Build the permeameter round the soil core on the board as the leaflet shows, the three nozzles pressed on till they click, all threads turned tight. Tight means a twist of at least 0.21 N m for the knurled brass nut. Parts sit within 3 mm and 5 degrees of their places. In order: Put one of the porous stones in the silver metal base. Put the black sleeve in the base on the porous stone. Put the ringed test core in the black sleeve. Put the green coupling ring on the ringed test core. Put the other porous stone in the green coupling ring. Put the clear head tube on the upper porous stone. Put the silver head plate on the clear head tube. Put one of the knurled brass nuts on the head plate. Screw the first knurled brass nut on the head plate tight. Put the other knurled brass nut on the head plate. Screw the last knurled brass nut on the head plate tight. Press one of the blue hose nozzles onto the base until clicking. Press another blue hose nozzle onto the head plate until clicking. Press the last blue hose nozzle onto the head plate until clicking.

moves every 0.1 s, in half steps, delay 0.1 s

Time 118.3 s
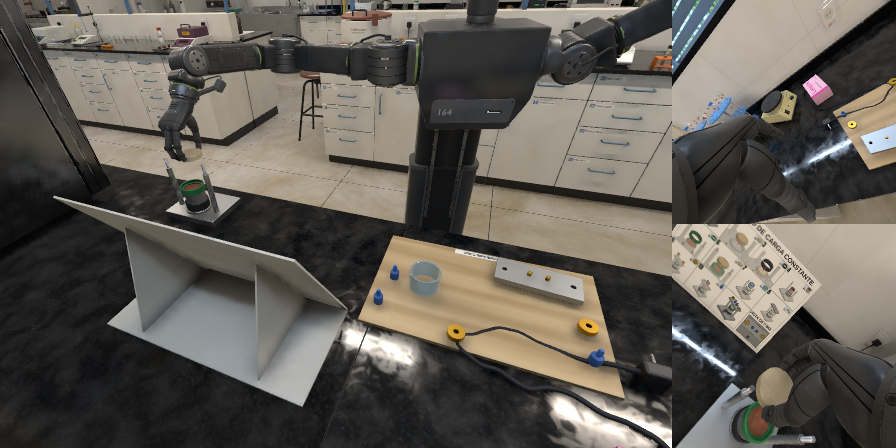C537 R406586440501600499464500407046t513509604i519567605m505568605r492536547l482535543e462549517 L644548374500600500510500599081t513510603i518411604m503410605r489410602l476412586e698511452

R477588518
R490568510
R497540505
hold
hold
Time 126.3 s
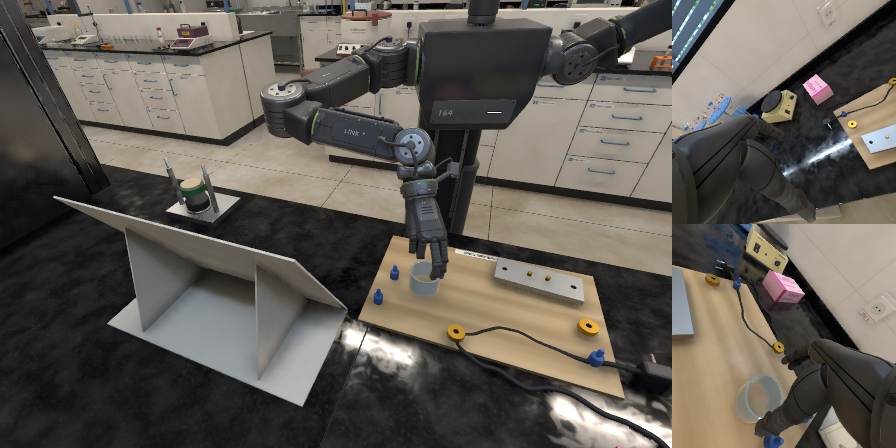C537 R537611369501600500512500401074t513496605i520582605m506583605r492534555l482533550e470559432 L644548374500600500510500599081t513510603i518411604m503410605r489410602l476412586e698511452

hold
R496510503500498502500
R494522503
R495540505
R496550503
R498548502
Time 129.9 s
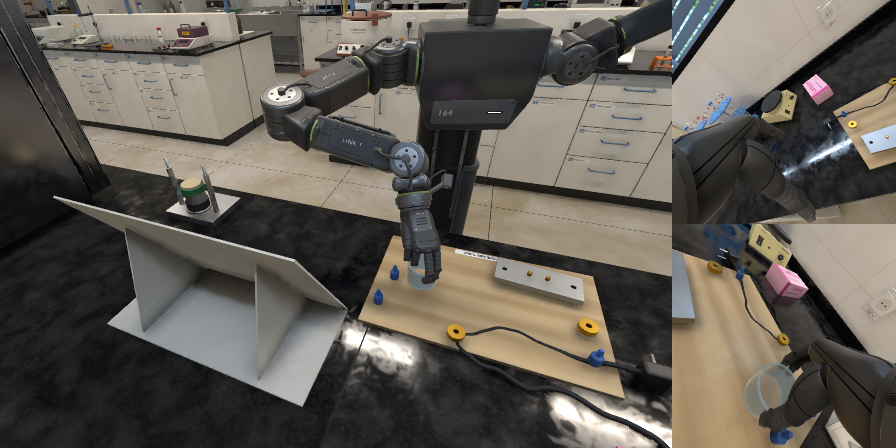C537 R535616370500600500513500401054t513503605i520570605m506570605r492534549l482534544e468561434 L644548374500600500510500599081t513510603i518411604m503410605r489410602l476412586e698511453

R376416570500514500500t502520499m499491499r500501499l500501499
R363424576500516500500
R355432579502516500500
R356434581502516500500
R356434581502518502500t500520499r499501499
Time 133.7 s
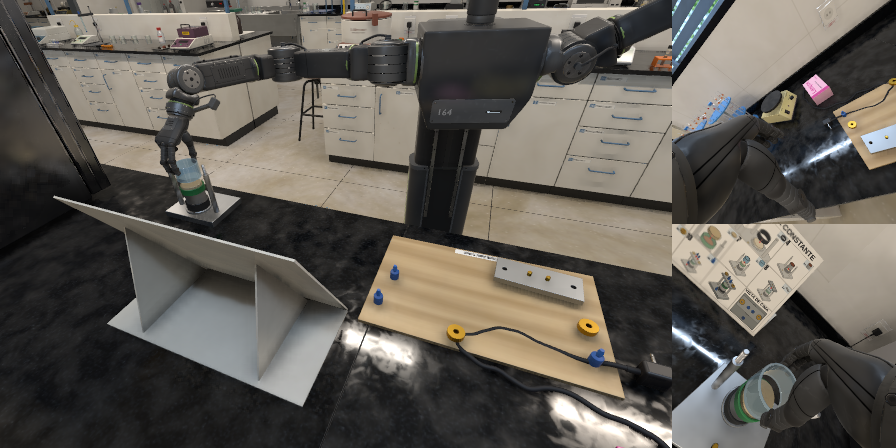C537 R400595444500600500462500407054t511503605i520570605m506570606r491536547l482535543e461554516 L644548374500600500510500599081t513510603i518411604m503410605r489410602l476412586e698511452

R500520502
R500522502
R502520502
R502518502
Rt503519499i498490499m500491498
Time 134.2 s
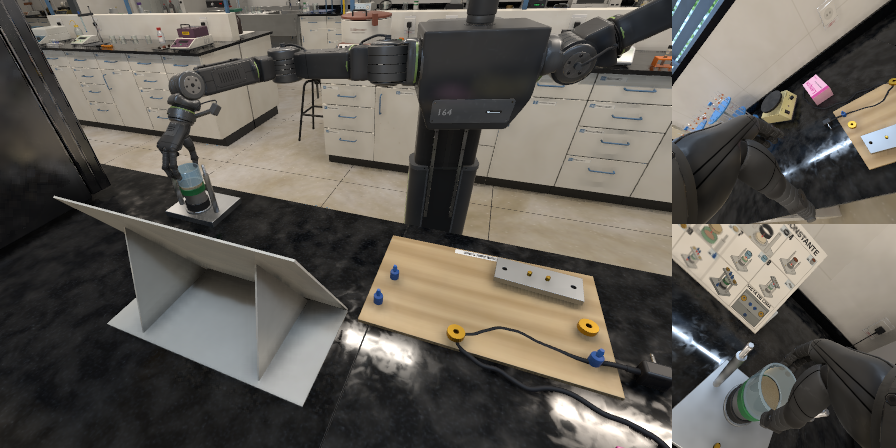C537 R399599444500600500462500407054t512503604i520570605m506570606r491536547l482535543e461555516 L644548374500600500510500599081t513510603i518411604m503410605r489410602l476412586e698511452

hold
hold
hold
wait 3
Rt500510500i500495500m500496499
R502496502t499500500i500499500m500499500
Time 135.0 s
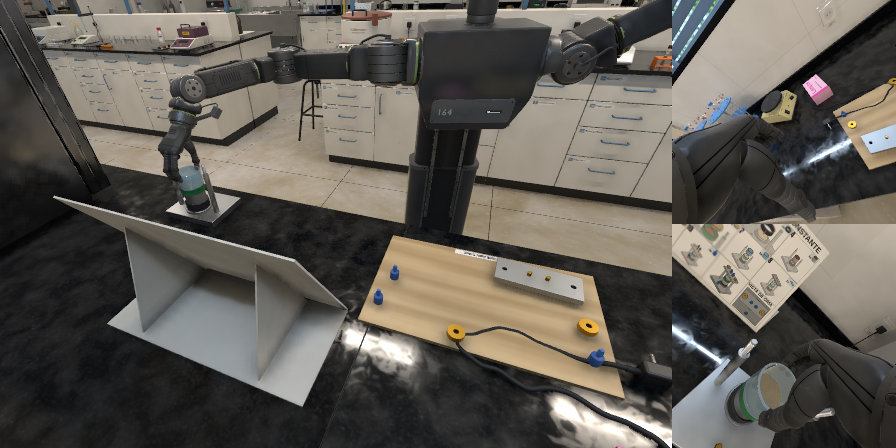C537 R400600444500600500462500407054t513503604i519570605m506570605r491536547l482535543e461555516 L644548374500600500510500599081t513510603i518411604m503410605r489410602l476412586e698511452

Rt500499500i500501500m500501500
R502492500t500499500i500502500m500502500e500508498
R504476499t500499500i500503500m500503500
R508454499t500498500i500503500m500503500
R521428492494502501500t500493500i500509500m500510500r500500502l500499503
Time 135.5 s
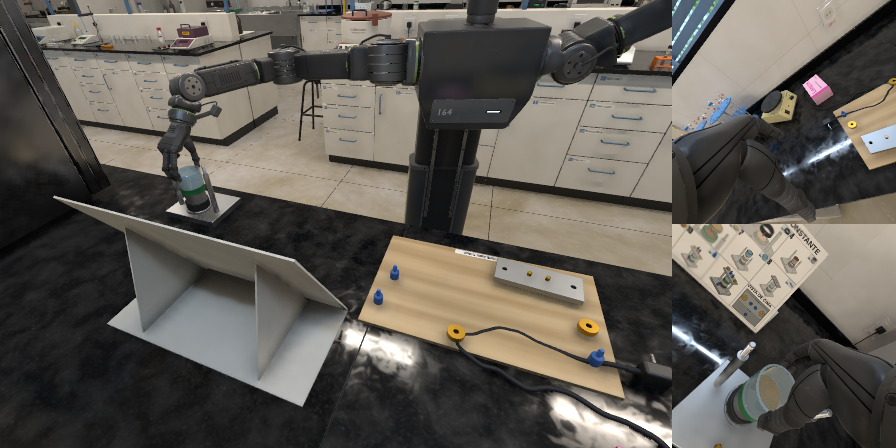C537 R400599444500600500462500407060t513500604i520573605m506572605r491536547l482535543e461555516 L644548374500600500510500599081t513510603i518411604m503410605r489410602l476412586e698511452

R542416485490502500500t500494500i500509500m500510500r500499503
R574428469480502501500t500498500r500498506l501498505
R602454458474500502500l500500503
R627492446468500501500r500500503l501498503e538524554
R643520437465500500500r500500502l500499502
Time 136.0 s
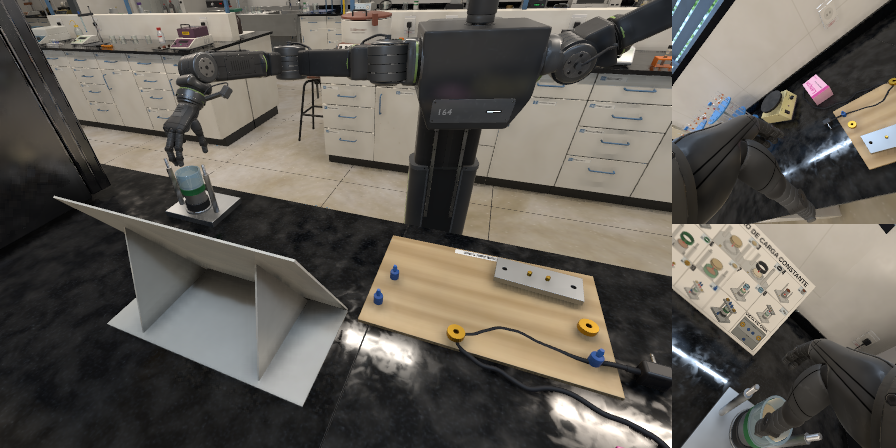C537 R411586438498599490461490408075t513496604i520583605m506583605r491534553l482534548e464555521 L644548374500600500510500599081t513510603i518411604m503410605r489410602l476412586e698511452

R653538431467498497500l501499502
R656544427469496495500r500500502e525522530
R656544425474492492500e509522507
R657542422480490489500e496526490
R657542421485488486500e483530470
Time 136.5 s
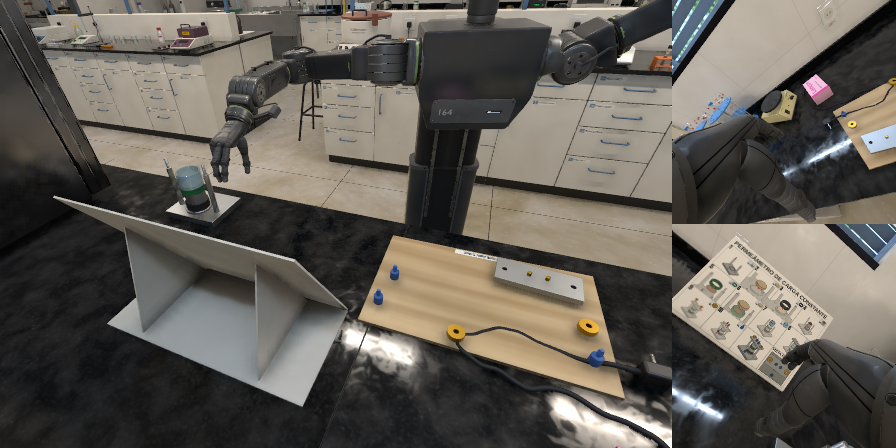C537 R440593423499595470462472412074t513496604i520583605m506583605r491534555l482533550e470559529 L644548374500600500510500599081t513510603i518411604m503410605r489410602l476412586e698511452

R655540419491486485500e472534452
R655536419495486485500e462532431
R655534419499484484500e453522413
R655530419501486484500e443500394
R653528421506486485500e435464367
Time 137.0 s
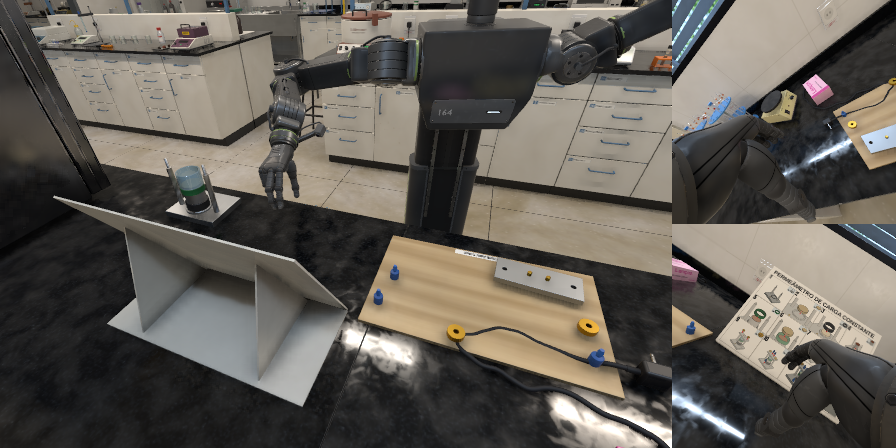C537 R471601407511594467467472410074t513496604i520583605m506583605r491534555l482533550e464565519 L644548374500600500510500599081t513510603i518411604m503410605r489410602l476412586e698511452

R655526423508488486500e433430335
R656524425510488488500e445416307
R662524428512488490500e467420284
R664520429514490489500e496440275 Le502504500
R667518433517492491500
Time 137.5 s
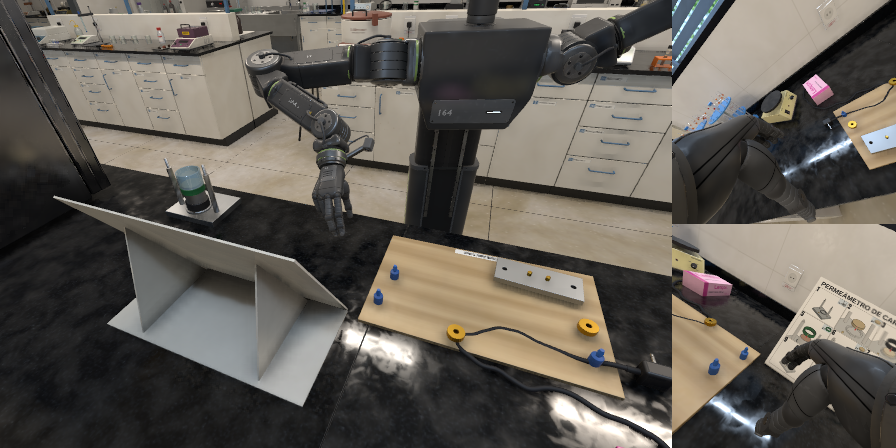C537 R502606391521594474473481406074t513496604i520583605m506583605r491534555l482533550e453554486 L644548374500600500510500599081t513510603i518411604m503410605r489410602l476412586e698511452

R667514435519494493500
R670512439519496495500
R671510442520498499500e602478298
R674508448519502503500e626478310
R674504452517504507500e655468324
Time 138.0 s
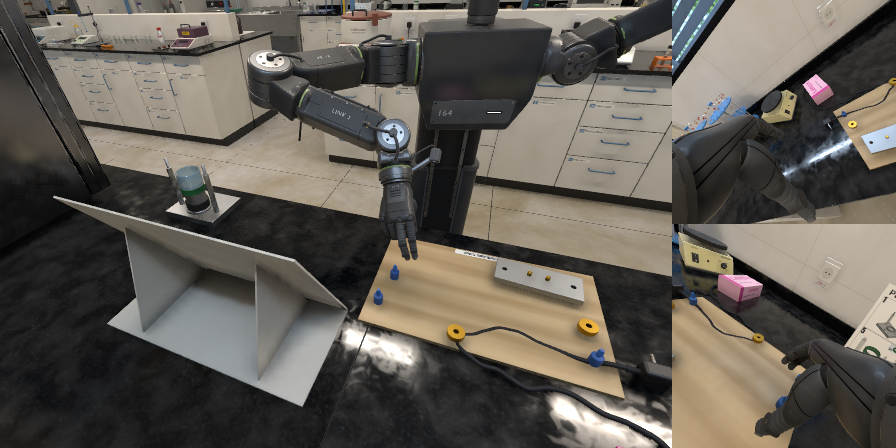C537 R535610378525596488475495403074t513496604i520583605m506583605r491534555l482533550e462547442 L644548374500600500510500599081t513510603i518411604m503410605r489410602l476412586e698511452

R676502460516510511500e678464342
R677500466515514516500e708442363
R678500474512520522500e737434389
R675502480509524527500e746450420
R660508487507524527500
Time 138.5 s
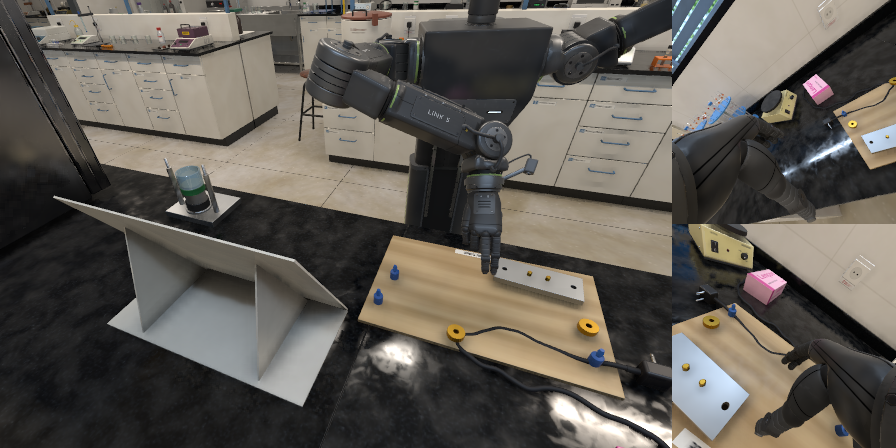C537 R569611370515599498466503406074t513496604i520583605m506583605r491534555l482533550e498538411 L644548374500600500510500599081t513510603i518411604m503410605r489410602l476412586e699511452

R636516491504520524500
R597524498503514518500
R561528500502508510500
R529522501
hold
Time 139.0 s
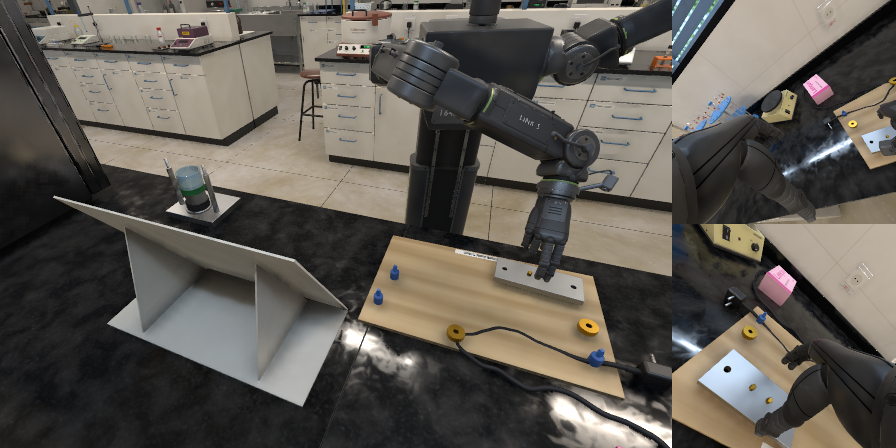C537 R592615368501600500455501411074t513496604i520583605m506583605r491534555l482533550e533539404 L644548374500600500510500599081t513510603i518411604m503410605r489410602l476412586e698511452

R502504502
R501502504500500500500
hold
hold
R498510502
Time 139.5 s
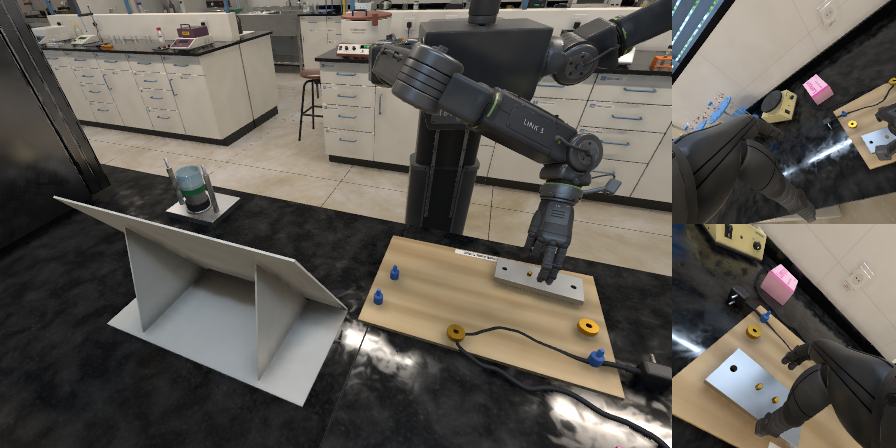C537 R593616368500600500454500411074t513496604i520583605m506583605r491534555l482533550e535541404 L644548374500600500510500599081t513510603i518411604m503410605r489410602l476412586e699511452

R498522502498498500500
R498540502
R498552502e506548497
R498550502e504550497
R498538502
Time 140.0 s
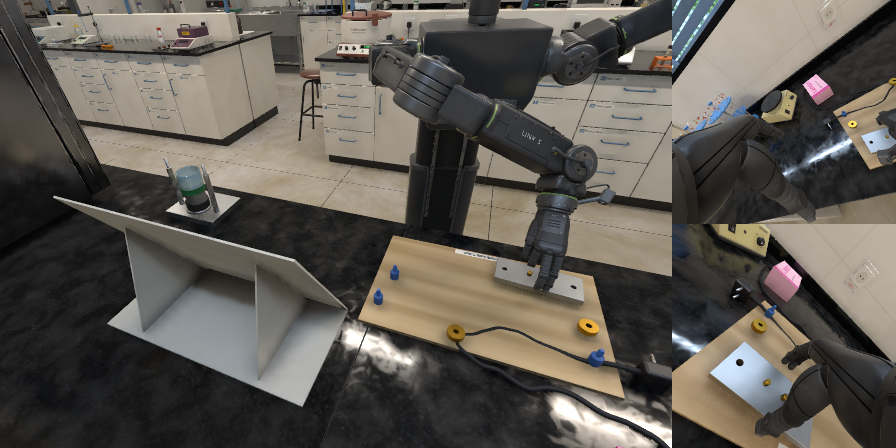C537 R593623368500600500455500411074t513496604i520583605m506583605r491534555l482533550e536544404 L644548374500600500510500599081t513510603i518411604m503410605r489410602l476412586e698511452

R498522502
hold
hold
hold
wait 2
R496498503
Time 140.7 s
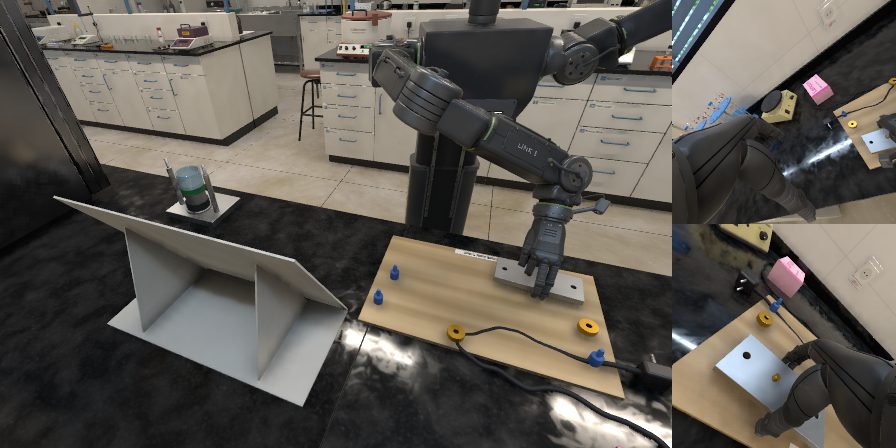C537 R593627368500600500455500411074t513496604i520583605m506583605r491534555l482533550e536549404 L644548374500600500510500599081t513510603i518411604m503410605r489410602l476412586e699511452

R494500503
hold
R494500503
hold
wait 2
Rt499504500i500497500m500497500
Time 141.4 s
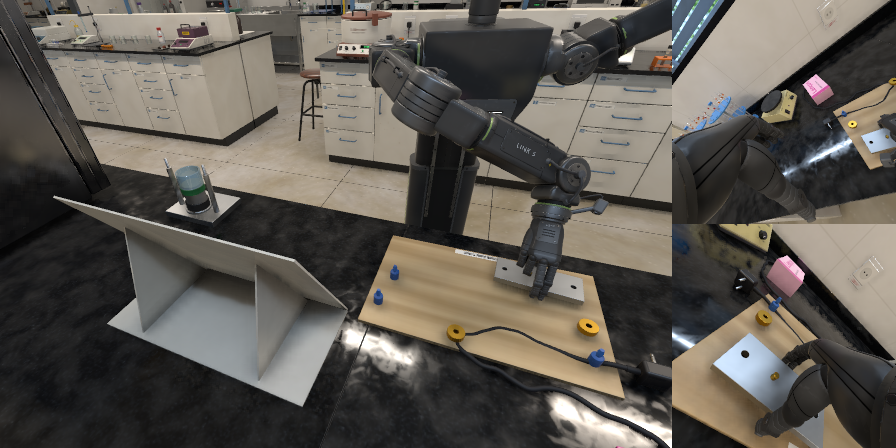C537 R592627368500600500455500411074t513496604i520583605m506583605r491534555l482533550e536549404 L644548374500600500510500599081t513510603i518411604m503410605r489410602l476412586e699511452

Rt499507500i500495500m500495500
R498498502i500495500m500495500
Rt500506500i500495500m500495500
Rt500506500i500495500m500495500
Rt500506500i500495500m500495500
Rt500502500i500499500m500499500
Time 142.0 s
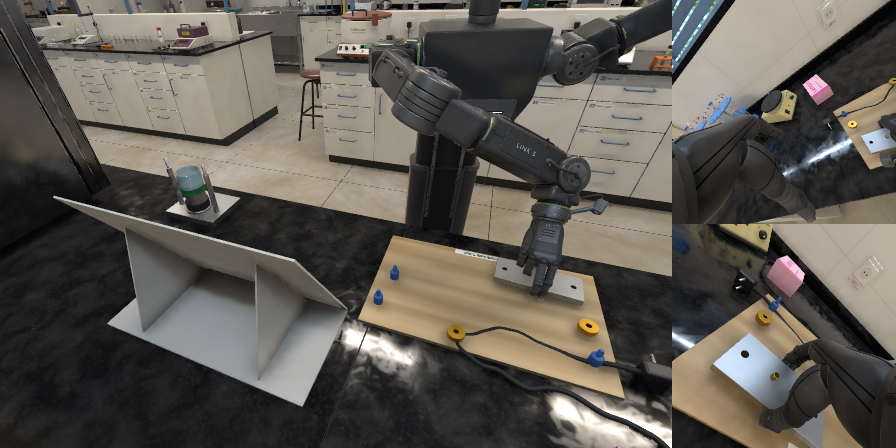C537 R592627368500600500455500411059t512504604i520575605m506576605r491534555l482533550e536549404 L644548374500600500510500599081t513510603i518411604m503410605r489410602l476412586e699511452

Rt501514500i500494501m500495500r500500499l500500499
Rt502526497i499488500m499489498r500500497l500500498
Rt502533494i499484499m499485497
Ri499484499l501500498
Rt502532494i499483499m500484498r500500498l501501498
Rr500500498
Rr500500498l500500498
hold
Rr500500498l500500498
hold
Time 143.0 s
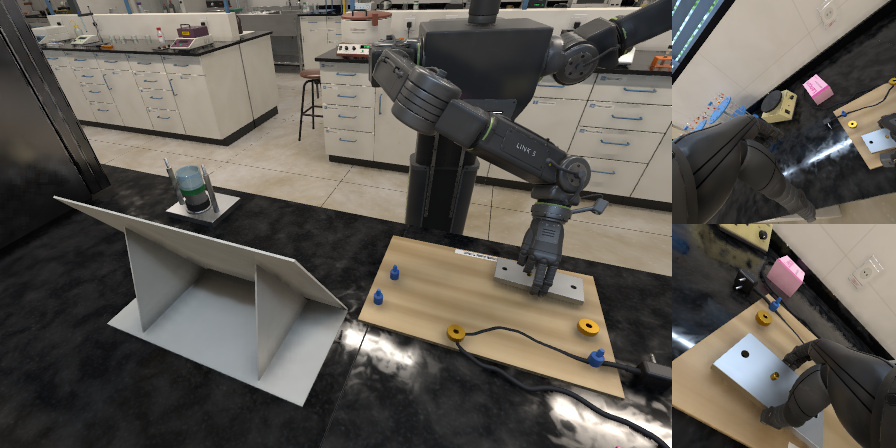C537 R592627368500600500455500411056t512506605i520575605m506575605r492534550l482533545e536549404 L644548374500600500510500599081t513510603i518411604m503410605r489410602l476412586e699511452

R496488503
R494468501r500501498l500501499
R481438495502496498500
R458406489505492493500
R425392478510484488500
R389396466513476482500e349438522
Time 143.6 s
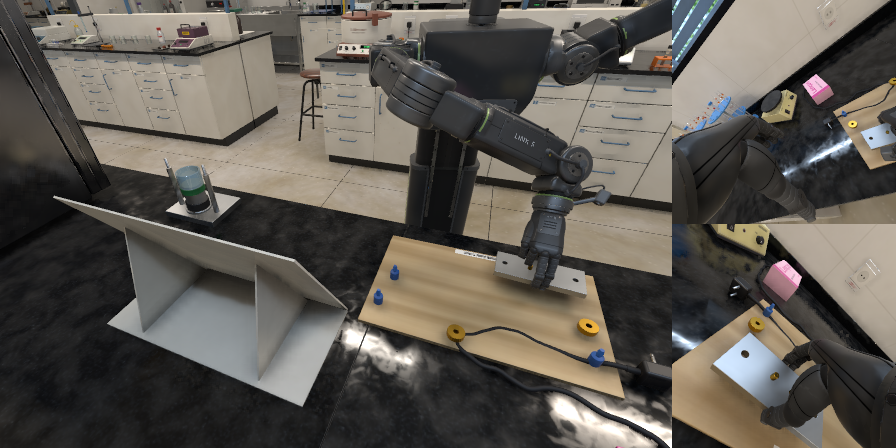C537 R590620367501600501457501410056t512506605i520575605m506575605r492535548l482534544e531545404 L644548374500600500510500599081t513510603i518411604m503410605r489410602l476412586e699511452

R361412457517470479500e328454537
R342430454516466475500e322474553
R334446457514466475500e327488568
R330456466510468476500
R326462479503470479500
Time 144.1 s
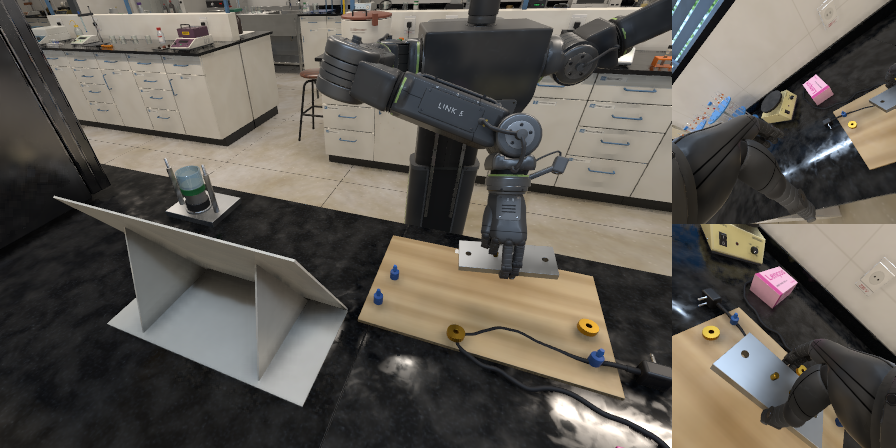C537 R565603359514598512476515404056t512506605i520575605m506575605r492535548l482534543e499536411 L644548374500600500510500599081t513510603i518411604m503410605r489410602l476412586e699512452

R324466491497474482500
R322468502489476486500e378516606
R322472514486480488500e390518614
R324474524482484491500e401518622
R327476534478486492500e414526624
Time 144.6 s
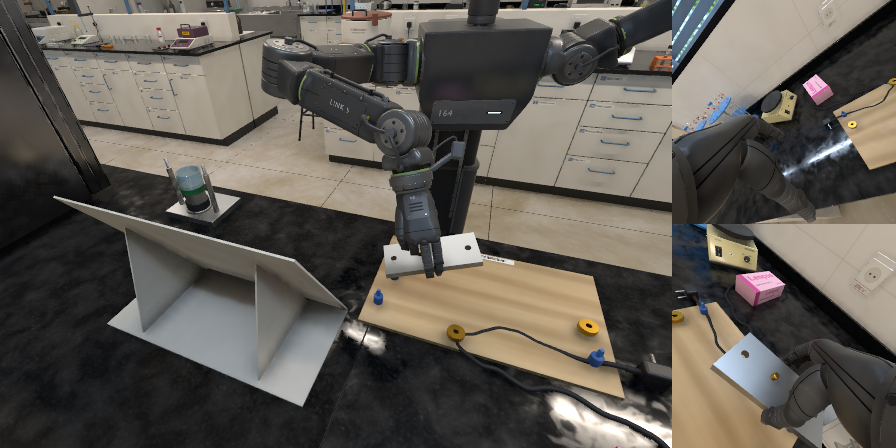C537 R530597357523596514496515401056t512506605i520575605m506575605r492535548l482534543e471539431 L644548374500600500510500599081t513510603i518411604m503410605r489410602l476412586e699512452

R329478543477490494500e425530630
R333478553477492496500e437530632
R334480563477496498500e450528634
R339480570478498500500
R343480579478502502500
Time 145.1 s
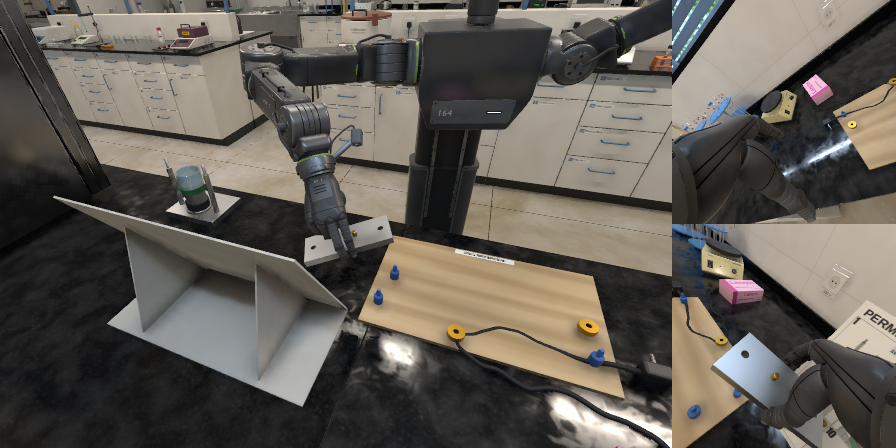C537 R496593365527596501504500400056t512506605i520575605m506575605r492535548l482534543e456545458 L644548374500600500510500599081t513510603i518411604m503410605r489410602l476412586e699512452

R348482587478506504500
R352482596481510505500
R357484601483512507500
R360484607485514509500
R365482610487514508500e519532610
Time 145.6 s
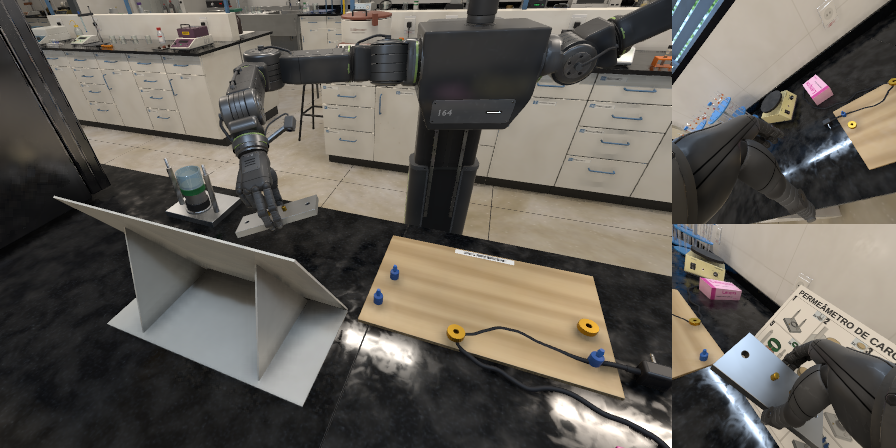C537 R465590381525596486500485401056t512506605i520575605m506575605r492535548l482534543e452550485 L644548374500600500510500599081t513510603i518411604m503410605r489410602l476412586e699512452

R367482614491516510500
R372480617495518509500
R374480619500520510500
R376476620506522511500t504532494r500501499l500501499
R379474622512524512500
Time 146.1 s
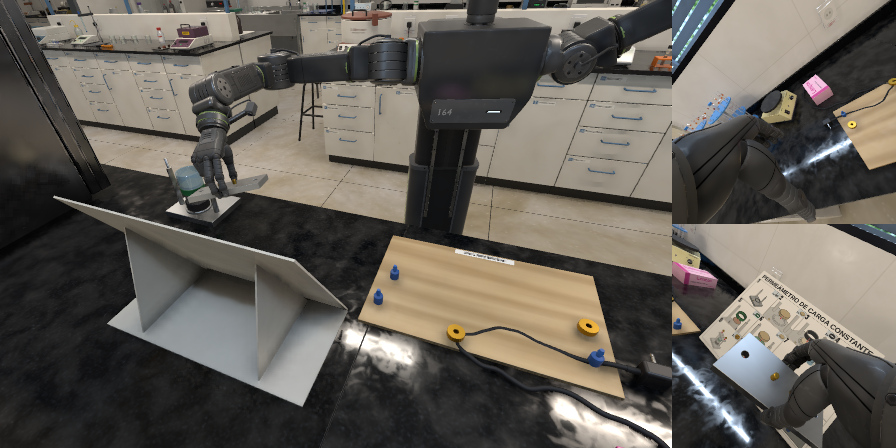C537 R438587403517596477490478403056t512506605i520575605m506575605r492535548l482534543e457556506 L644548374500600500510500599081t513510603i518411604m503410605r489410602l476412586e699511452

R383472623518526511500
R387472625524528512500e513494530
R390474626528528511500e507494517
R399486619530528511500e506490513
R411502607528526509500
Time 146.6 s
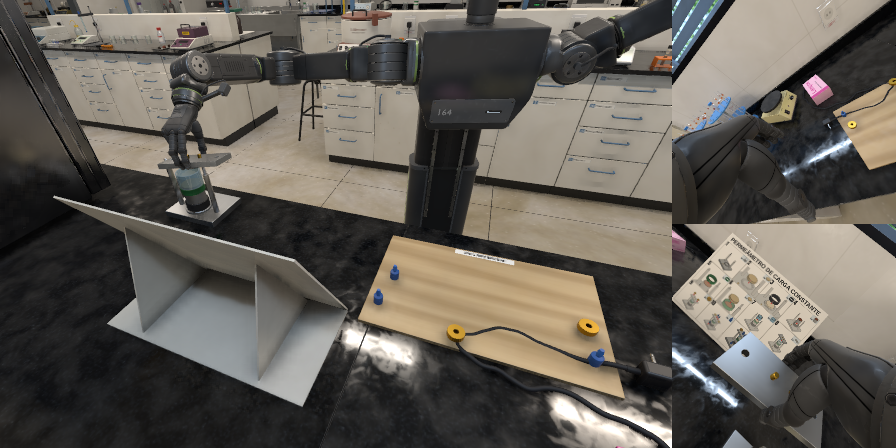C537 R414582428506599486474488404056t513506605i520575605m506574605r492536547l481535543e460557514 L644548374500600500510500599081t513510603i518411604m503410605r489410602l476412586e698511452

R433518580522520508500
R456528552515512506500
R476526528509508505500
R492516512
R499506506502502502500t501532494
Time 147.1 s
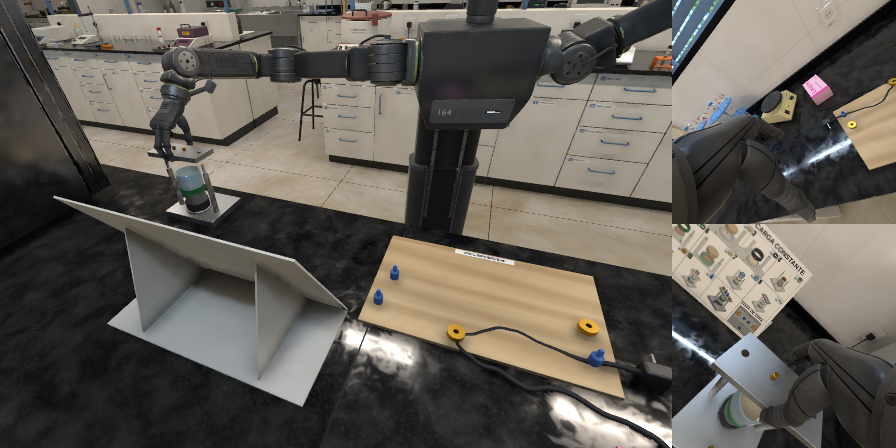C537 R400586444501600499462499407056t514506605i520575605m506574605r492536547l481535543e461555515 L643548374500600500510500599081t513510603i518411604m503410605r489410602l476412586e698511452

hold
R504496501
hold
hold
hold
hold
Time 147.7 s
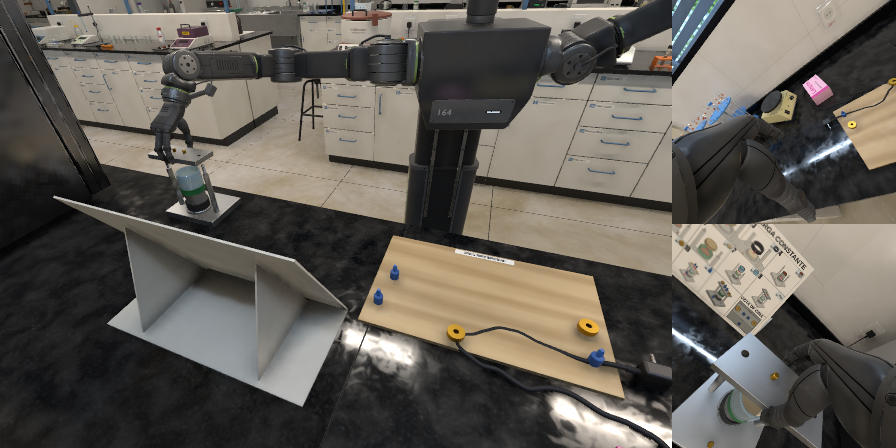C537 R400587444500600500462500408056t513506605i520575605m506575605r492536547l481535543e461555516 L644548374500600500510500599081t513510603i518411604m503410605r489410602l476412586e698511452

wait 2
R502504502502498502500
R500514502502496502500
R500524502
R502528502
R502530502
R505532503
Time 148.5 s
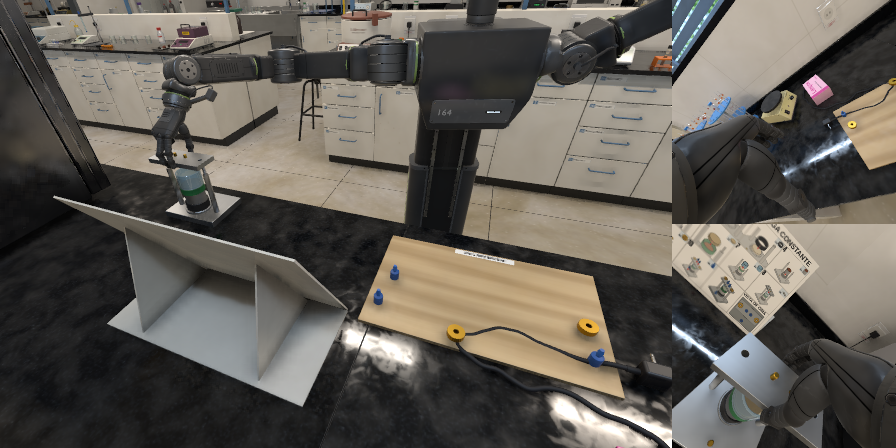C537 R399591444499600501463500407056t513506605i520575605m506574605r492536547l481535543e461555515 L644548374500600500510500599081t513510603i518411604m503410605r489410602l476412586e698511452

R503540504
R500542502
R498526502t501524495i499483499m500484497
hold
hold
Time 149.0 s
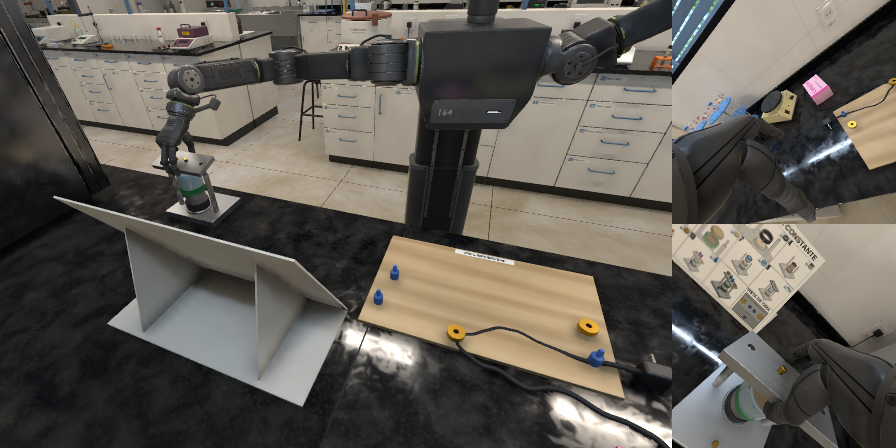C537 R400595444499600500463500407047t514513604i520573605m506573605r492536547l481535543e461556516 L644548374500600500510500599081t513510603i518411604m503410605r489410602l476412586e698511452

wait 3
Rt500522496
hold
hold
R498506502t500511499i500491500m500492499
R498502502t500501500i500500501m500499500
Rt500499500i500501500m500501500
R498500502t500499500i500501500m500502500
Rt500499500i500501500m500502500
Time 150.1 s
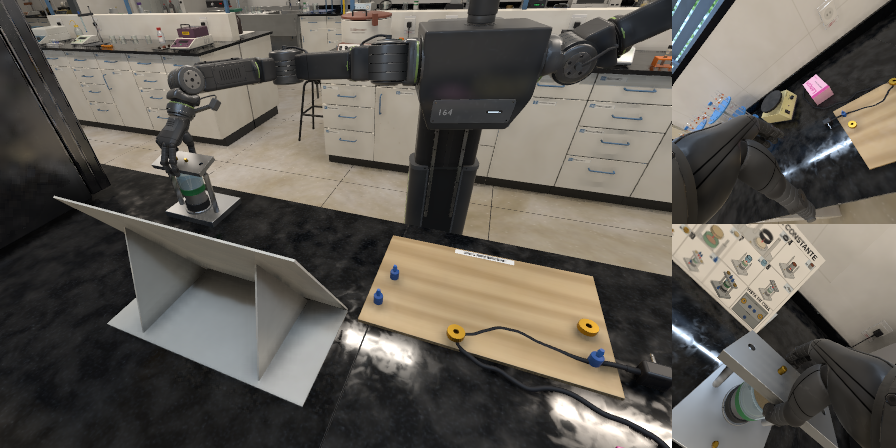C537 R400596444499600500463500407051t514511604i520575606m506574605r492536547l481535543e461556516 L644548374500600500510500599081t513510603i518411604m503410605r489410602l476412586e698511452

Rt499499500i500502500m500503500
Rt499498500i500504500
Ri500502500m500501500
Rm500499500
Ri500498500
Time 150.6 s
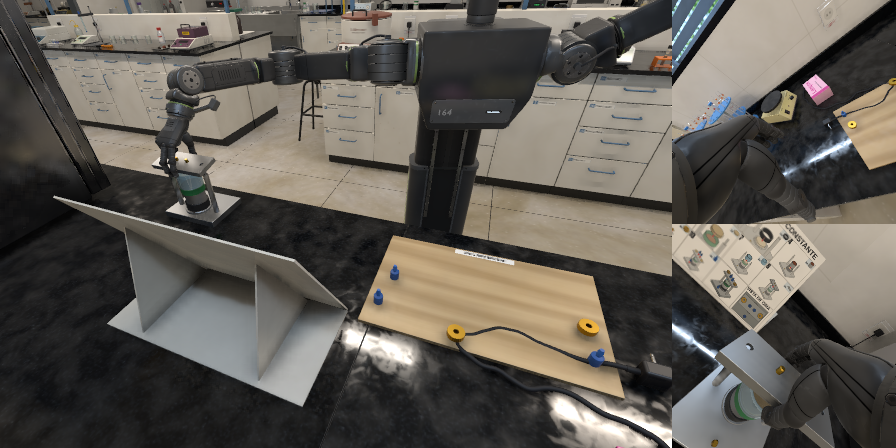C537 R399596444499600501463500407058t513508604i520579606m506577605r492536547l481535543e461556516 L644548374500600500510500599081t513510603i518411604m503410605r489410602l476412586e698511452

Ri500496500
hold
hold
Rt500502500
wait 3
Rt500503500i499499500
R504498499
R506498499
Rt500503500
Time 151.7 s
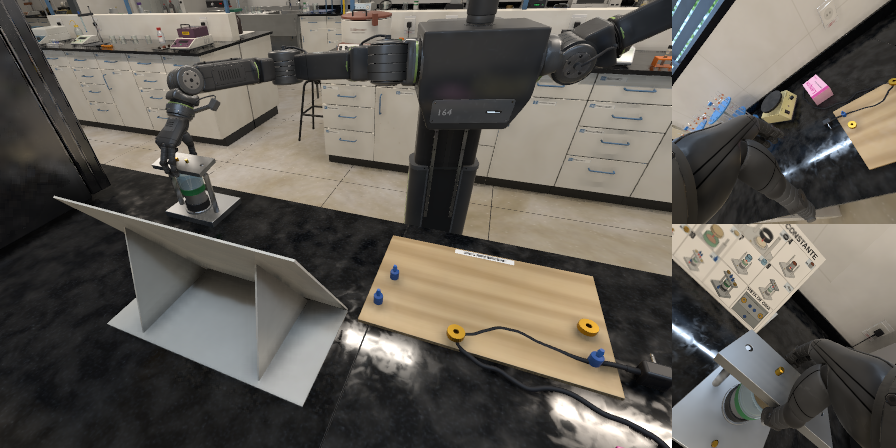C537 R400596444499600501463500407056t513507604i519575606m506576605r492536547l481535543e461556516 L644548374500600500510500599081t513510603i518411604m503410605r489410602l476412586e698511452

hold
Rt501504500i500498500
Ri501498500
R502496502
Rt501499501i501501500m500502500r500500501l500500501
Rt501494501i501504500m500503500r500499503l500499503
Rt501493501r500498506l501497504
Rt500494501i500503500l500499503
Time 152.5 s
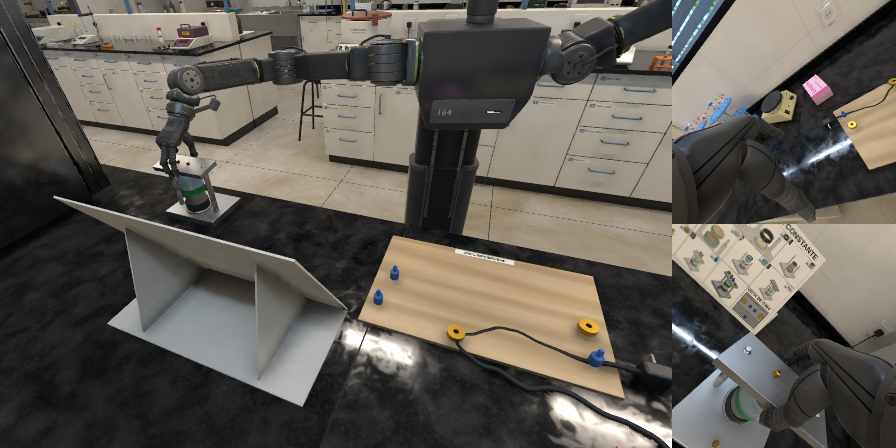C537 R400596444499600501463500407063t513503604i520578605m506578605r492535549l481535544e461556516 L644548374500600500510500599081t513510603i518411604m503410605r489410602l476412586e698511452

Rt500497500r500500503l501498503
Rr500500502
Rm499500500r500500502l501499502
hold
Rr500500502
Rl500500501
hold
Rl500501501
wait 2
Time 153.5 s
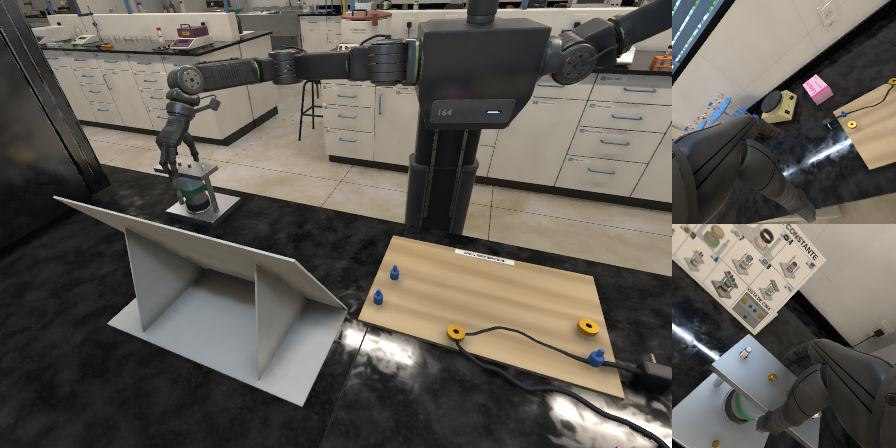C537 R400596444499600501463500407068t513499605i520579605m505579605r492534556l482533550e461556516 L644548374500600500510500599081t513510603i518411604m503410605r489410602l476412586e698511452

R502496502t500497500i500503500m500504500
R502492502
R502482502
R502470502
R502452502
R502442502
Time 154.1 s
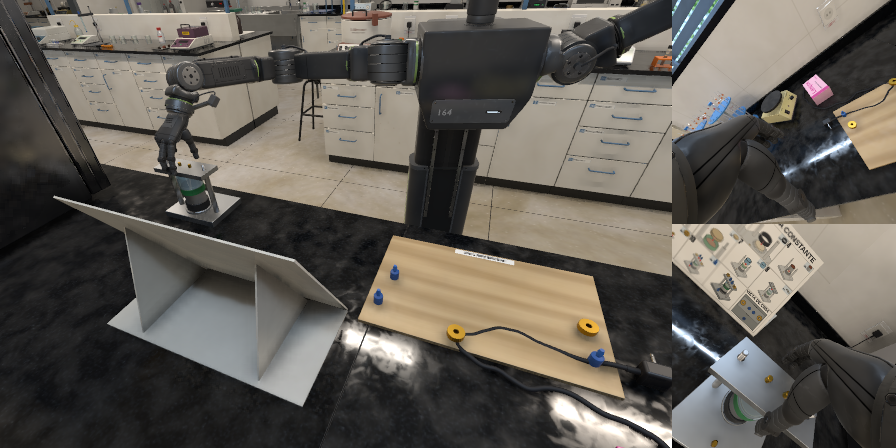C537 R400593444499600501463500407074t513496605i520582605m505583605r492534556l482533550e461556516 L644548374500600500510500599081t513510603i518411604m503410605r489410602l476412586e698511452

R502444502
R502456502
R502472502
R502486502e500504498
Re500506498
